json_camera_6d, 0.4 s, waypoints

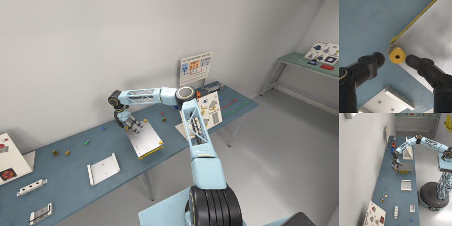R -350 109 1064, -1 74 67, 96 19 -20, 33, tips 0 -30 176, 30 124 157, 0 27 178, -30 123 159. Base. Camera 928, 0 -74 -67
{"arm": {"position": [-0.350, 0.109, 1.064], "rotation": [0.279, -0.643, 0.713, 0.960, 0.193, -0.202], "gripper": 0.033, "thumb": [0.000, -0.030, 0.176], "index": [0.030, 0.124, 0.157], "middle": [0.000, 0.027, 0.178], "ring": [-0.030, 0.123, 0.159]}, "base": [0.000, 0.000, 0.000]}

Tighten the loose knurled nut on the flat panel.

{"arm": {"position": [-0.347, 0.106, 1.068], "rotation": [0.274, -0.645, 0.713, 0.962, 0.188, -0.200], "gripper": 0.033, "thumb": [0.000, -0.030, 0.176], "index": [0.030, 0.124, 0.158], "middle": [0.000, 0.027, 0.177], "ring": [-0.030, 0.125, 0.157]}, "base": [0.000, 0.000, 0.000]}
